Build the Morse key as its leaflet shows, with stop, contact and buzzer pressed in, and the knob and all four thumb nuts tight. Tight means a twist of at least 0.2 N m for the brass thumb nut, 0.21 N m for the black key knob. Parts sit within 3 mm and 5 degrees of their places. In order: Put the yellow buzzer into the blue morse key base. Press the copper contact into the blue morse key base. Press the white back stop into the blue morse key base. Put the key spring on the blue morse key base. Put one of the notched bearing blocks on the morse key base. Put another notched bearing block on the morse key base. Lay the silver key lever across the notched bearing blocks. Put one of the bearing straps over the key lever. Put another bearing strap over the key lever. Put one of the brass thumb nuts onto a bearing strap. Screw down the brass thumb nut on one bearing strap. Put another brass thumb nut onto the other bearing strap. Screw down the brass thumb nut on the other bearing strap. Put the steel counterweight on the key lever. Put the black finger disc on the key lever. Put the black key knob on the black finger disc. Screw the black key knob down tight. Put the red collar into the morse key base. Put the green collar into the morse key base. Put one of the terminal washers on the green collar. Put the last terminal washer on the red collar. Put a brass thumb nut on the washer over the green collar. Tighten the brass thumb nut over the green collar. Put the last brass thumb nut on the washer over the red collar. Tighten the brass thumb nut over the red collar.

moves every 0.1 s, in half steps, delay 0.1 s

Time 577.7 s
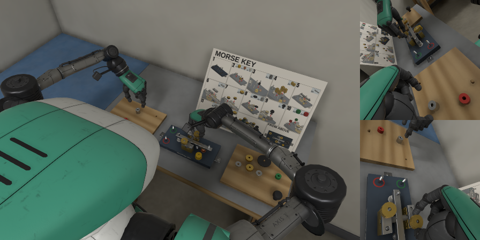C550 R518697397503600498459503591008t508530624i522563625m507545570r490542562l478541556e571629306 L456695435500600500412500548032t515485624i515421626m506456574r490460566l479461559e386636386

Rt510510497i495492497
Ri496491497
Rt504500500i497501500
Rt502497499i499504500
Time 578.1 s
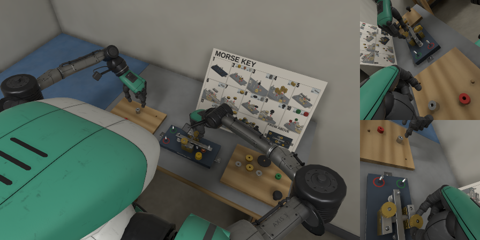C550 R518697396503600498459503591011t515529624i515565625m507545570r490542562l478541556e571629306 L456695435500600500412500548032t515485624i515420626m506456574r490460566l479461559e386636386

Rt501496499i500505500
Rt497497500i503503500
Rt491500500i509500500
Rt486504500i513496500
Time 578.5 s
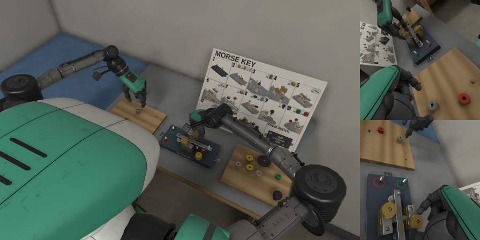C550 R518697396503600498459503591016t512525624i519569625m507545570r490542562l478541556e571629306 L456695435500600500412500548032t515485624i515421626m506456574r490460566l479461559e386636386

Rt487507500i513493500
Rt493508500i506493500
Rt501509500i499491499
Rt507511499i495490498
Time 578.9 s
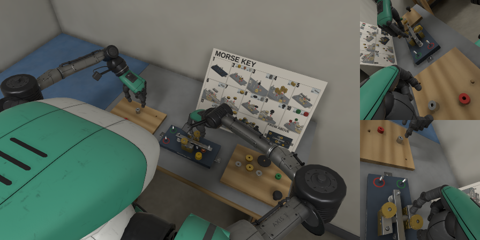C550 R518697396503600498459503591004t500533624i530560625m507545570r490542562l478541556e571629306 L456695435500600500412500548032t515485624i515421626m506456574r490460566l479461559e386636386

Rt508510498i495490497
Rt509506499i496494498
Ri495494498
Rt510506499i494494497
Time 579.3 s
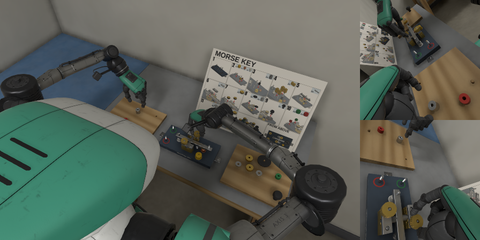C550 R518697396503600498459503591003t503534624i528560625m507545570r490542562l478541556e571629306 L456695435500600500412500548032t515485624i515421626m506456574r490460566l479461559e386636386

Rt511506498i494494497
Rt511507498i494494497
Rt511508497i494493497
Rt510509497i495492497
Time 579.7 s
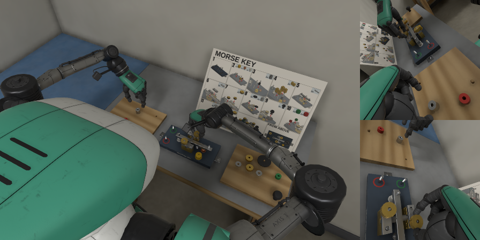C550 R518697397503600498459503591009t510530624i521563625m507545570r490542562l478541556e571629306 L456695435500600500412500548032t515485624i515421626m506456574r490460566l479461559e386636386

Rt509510497i496491497
hold
Rt502498500i498503500
Rt501496500i499505500
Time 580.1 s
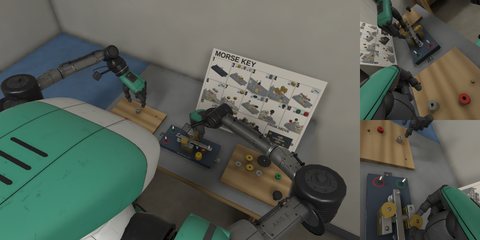C550 R518697397503600498459503591011t516529624i515565625m507545570r490542562l478541556e571629306 L456695435500600500412500548032t515485624i515421626m506456574r490460566l479461559e386636386

Rt499496500i501505500
Rt493498500i506502500
Rt488502500i512498500
Rt486506500i514494500
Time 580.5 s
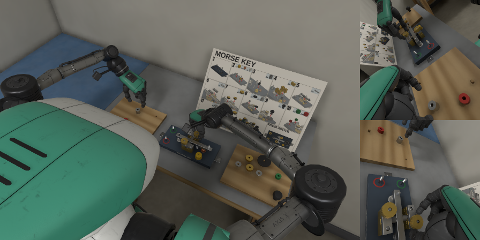C550 R518697396503600498459503591016t509526624i522569625m507545570r490542562l478541556e571629306 L456695435500600500412500548032t515485624i515420626m506456574r490460566l479461559e386636386

Rt490508500i509493500
Rt498509499i502492499
Rt505510499i496490498
Rt508510499i494490498
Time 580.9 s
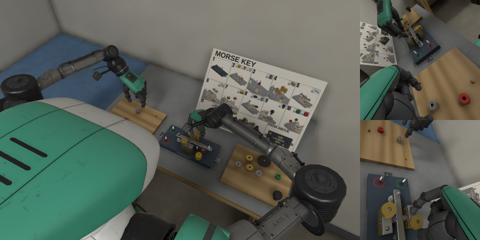C550 R518697396503600498459503591002t501534624i529559624m507545570r490542562l478541556e571629306 L456695435500600500412500548032t515485624i515421626m506456574r490460566l479461559e386636386

Rt509507500
Rt509506499i496494498
Rt510506499i496494498
Rt510506498i494494497
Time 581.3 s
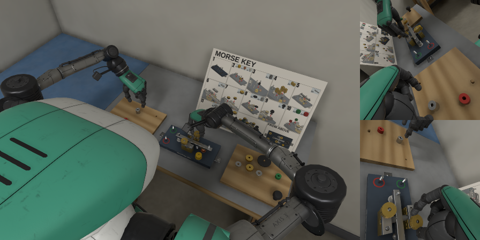C550 R518697397503600498459503591004t503533624i527560625m507545570r490542562l478541556e571629306 L456695435500600500412500548032t515485624i515421626m506456574r490460566l479461559e386636386

Rt511507498i494494497
Rt512508498i494493497
Rt511509497i494493497
Rt510510497i495492497
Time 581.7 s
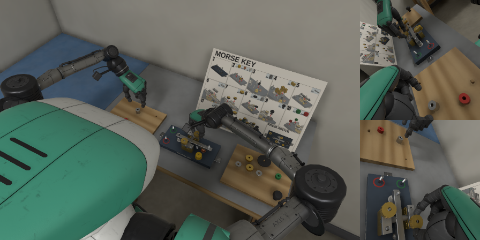C550 R518697397503600498459503591009t511530624i520564625m507545570r490542562l478541556e571629306 L456695435500600500412500548032t515485624i515420626m506456574r490460566l479461559e386636386

hold
Rt503499500i498501500
Rt502496499i499504500
Rt501496500i500504500
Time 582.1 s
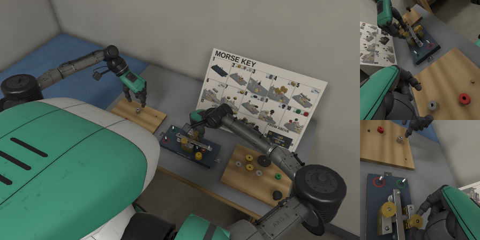C550 R518697396503600498459503591013t515527624i515566625m507545570r490542562l478541556e571629306 L456695435500600500412500548032t515485624i515420626m506456574r490460566l479461559e386636386

Rt496498500i504503500
Rt490501500i510500500
Rt485505500i513495500
Rt487507500i512493500
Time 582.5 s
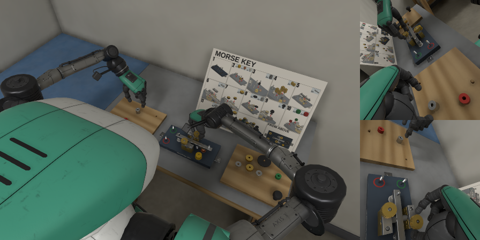C550 R518697396503600498459503591014t506527624i525567625m507545570r490542562l478541556e571629306 L456695435500600500412500548032t515485624i515421626m506456574r490460566l479461559e386636386

Rt495508499i505493499
Rt503509499i498491498
Rt507510499i494490498
Rt509507500
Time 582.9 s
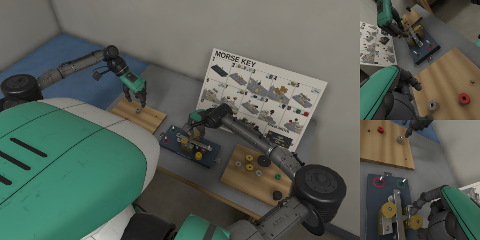C550 R518697396503600498459503591002t501534624i529559624m507545570r490542562l478541556e571629306 L456695435500600500412500548032t515485624i515421626m506456574r490460566l479461559e386636386

Ri496494498
Rt509506499i495494498
Rt510506498
Rt510506498i494494497
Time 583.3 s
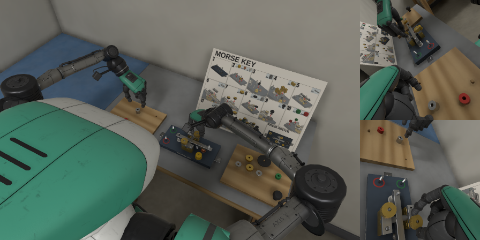C550 R518696396503600498459503591005t504533624i526560625m507545570r490542562l478541556e571629306 L456695435500600500412500548032t515485624i515421626m506456574r490460566l479461559e386636386

Rt511507498i494494497
Rt512508498i494493497
Rt511509497i495492497
Rt509510497i496491497
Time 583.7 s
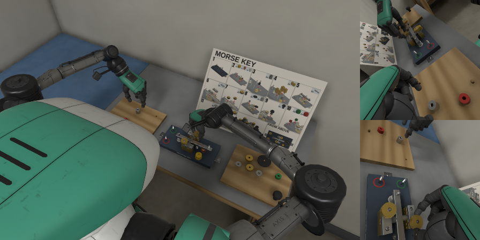C550 R518697397503600498459503591010t512529624i518564625m507545570r490542562l478541556e571629306 L456695435500600500412500548032t515485624i515421626m506456574r490460566l479461559e386636386

Rt504500500i497501500
Rt502498500i499503500
Rt501496500i499505500
Rt499497500i502503500
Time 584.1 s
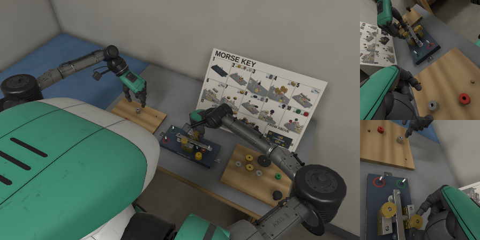C550 R518697396503600498459503591014t516527624i515567625m507545570r490542562l478541556e571629306 L456695435500600500412500548032t515485624i515420626m506456574r490460566l479461559e386636386

Rt492499500i507501500
Rt487504500i513497500
Rt486507499i514494500
Rt492508499i508493499
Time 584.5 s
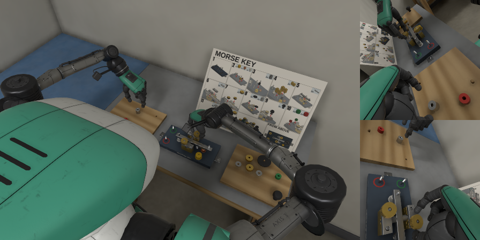C550 R518697396503600498459503591012t503529624i528566625m507545570r490542562l478541556e571629306 L456695435500600500412500548032t515485624i515421626m506456574r490460566l479461559e386636386

Rt499508499i500492499
Rt506510499i495490498
Rt508510499i494490498
R500500500t509507500i496493499
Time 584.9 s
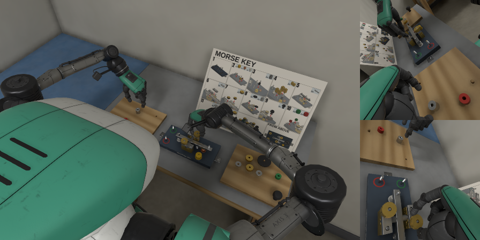C550 R518697396503600498459503591002t502534624i528559625m507545570r490542562l478541556e571629306 L456695435500600500412500548032t515485624i515421626m506456574r490460566l479461559e386636386

Ri496494498
Rt509506499i495494498
Rt510506498i494494497
Rt511507498i494494497
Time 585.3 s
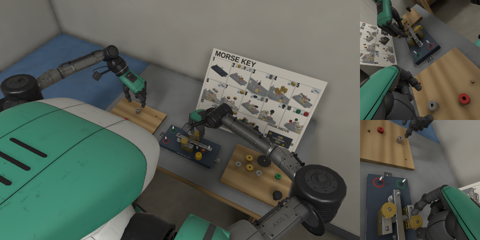C550 R518696396503600498459503591006t504532624i525561625m507545570r490542562l478541556e571629306 L456695435500600500412500548032t515485624i515421626m506456574r490460566l479461559e386636386

Rt511508498i494493497
Rt511509497i494492497
Rt510510497
Rt509511497i498491497
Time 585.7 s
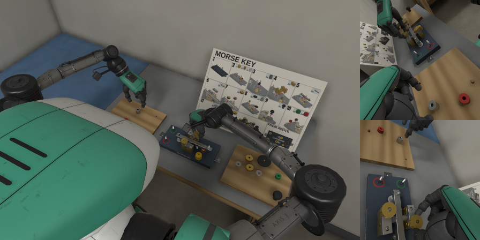C550 R518697397503600498459503591010t512529624i517564625m507545570r490542562l478541556e571629306 L456695435500600500412500548032t515485624i515421626m506456574r490460566l479461559e386636386

Rt504499500i499502500
Rt501496500i499505500
Ri500504500
Rt495498500i505502500
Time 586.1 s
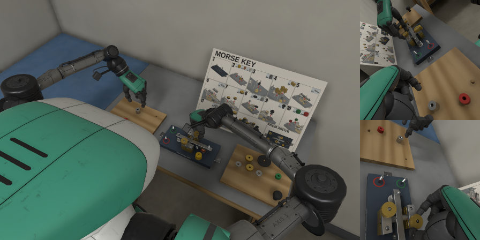C550 R518697396503600498459503591016t516526624i515568625m507545570r490542562l478541556e571629306 L456695435500600500412500548032t515485624i515421626m506456574r490460566l479461559e386636386

Rt489502500i511498500
Rt485506500i514495500
Rt489508499i511493499
Rt496508499i503493499
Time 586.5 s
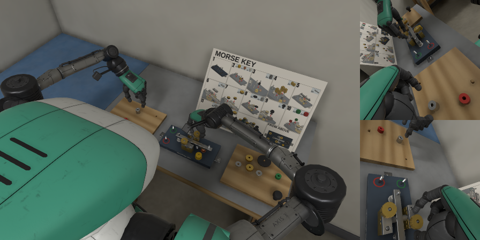C550 R518697396503600498459503591009t501530624i530564625m507545570r490542562l478541556e571629306 L456695435500600500412500548032t515485624i515421626m506456574r490460566l479461559e386636386

Rt504509499i497491498
Rt508510499i494490498
Rt509507500
Ri496494498
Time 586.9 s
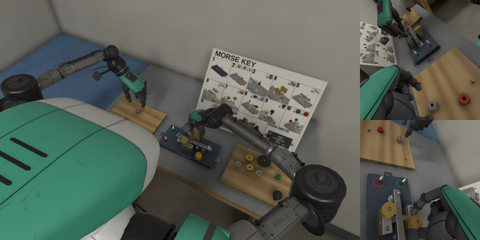C550 R518697396503600498459503591002t502534624i528559625m507545570r490542562l478541556e571629306 L456695435500600500412500548032t515485624i515421626m506456574r490460566l479461559e386636386

Rt509506499i496494498
Rt510506498i495494497
Rt511506498i494494498
Rt511507497i493494497
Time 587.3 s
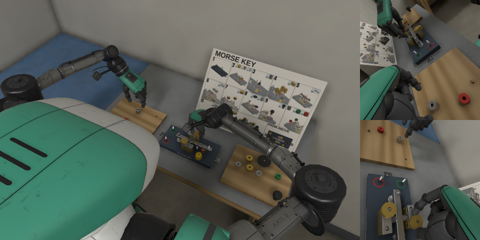C550 R518697397503600498459503591006t506532624i525561625m507545570r490542562l478541556e571629306 L456695435500600500412500548032t515485624i515421626m506456574r490460566l479461559e386636386

Rt511508497i494493497
Rt510510497i495492497
Rt509511497i497491497
Rt504500500i497501500
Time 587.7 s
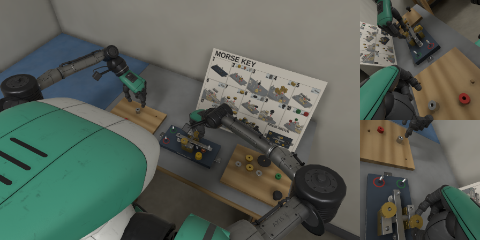C550 R518697397503600498459503591010t513529624i517564625m507545570r490542562l478541556e571629306 L456695435500600500412500548032t515485624i515421626m506456574r490460566l479461559e386636386

Rt503497500i498504500
Rt501496500i499504500
Rt498498500i503503500
Rt491500500i509500500
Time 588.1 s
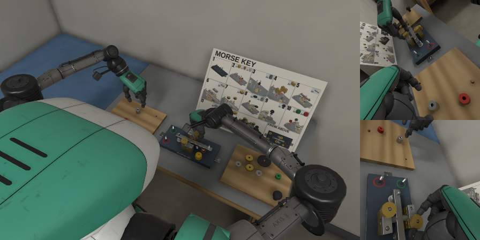C550 R518697396503600498459503591016t515525624i516569625m507545570r490542562l478541556e571629306 L456695435500600500412500548032t515485624i515420626m506456574r490460566l479461559e386636386

Rt486504500i513496500
Rt486507500i512493500
Rt493508499i506493499
Rt502509499i500492499
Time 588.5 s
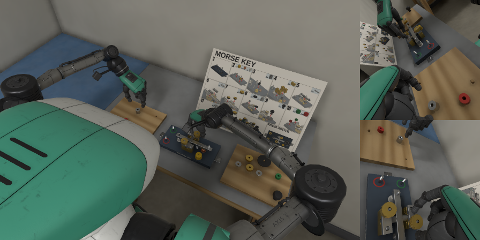C550 R518697396503600498459503591007t500531624i530563625m507545570r490542562l478541556e571629306 L456695435500600500412500548032t515485624i515421626m506456574r490460566l479461559e386636386

Rt507510499i495490498
Rt508510499i495490498
Rt508506499i495494498
Rt509506499
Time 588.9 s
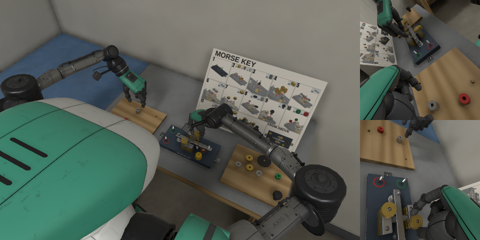C550 R518697396503600498459503591002t502535624i528559625m507545570r490542562l478541556e571629306 L456695435500600500412500548032t515485624i515421626m506456574r490460566l479461559e386636386

Rt510506499i495495498
Rt510506498i495494497
Rt511507498i494494497
Rt511508497i494493497
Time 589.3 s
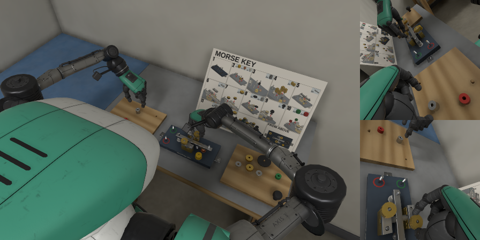C550 R518697397503600498459503591007t507531624i523562625m507545570r490542562l478541556e571629306 L456695435500600500412500548032t515485624i515421626m506456574r490460566l479461559e386636386

Rt511509497i495492497
Ri496491497
Rt508511497
Rt503499500i498503500
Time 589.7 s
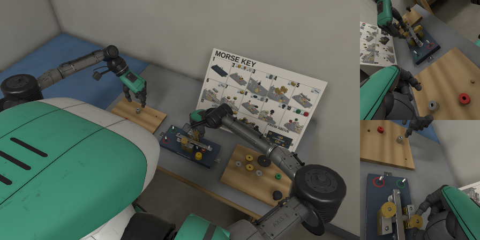C550 R518697397503600498459503591011t514529624i516564625m507545570r490542562l478541556e571629306 L456695435500600500412500548032t515485624i515421626m506456574r490460566l479461559e386636386

Rt502496500i499505500
Rt499496500i501504500
Rt493499500i506502500
Rt488503500i512498500
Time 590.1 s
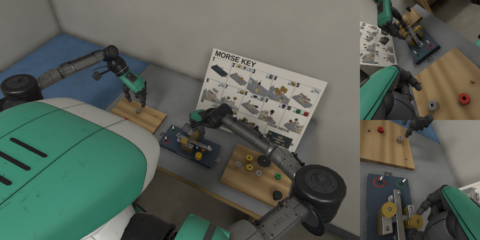C550 R518697396503600498459503591016t513525624i518569625m507545570r490542562l478541556e571629306 L456695435500600500412500548032t515485624i515420626m506456574r490460566l479461559e386636386

Rt486506500i514494500
Rt490507500i509493500
Rt498508499i502492499
Rt505510499i496490498
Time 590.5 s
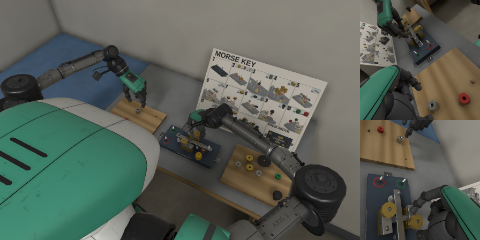C550 R518697396503600498459503591005t500533624i531561625m507545570r490542562l478541556e571629306 L456695435500600500412500548032t515485624i515421626m506456574r490460566l479461559e386636386

Rt508511499i494490498
Rt508506500i495494499
Rt509506499i496494498
Rt510506499i496494498
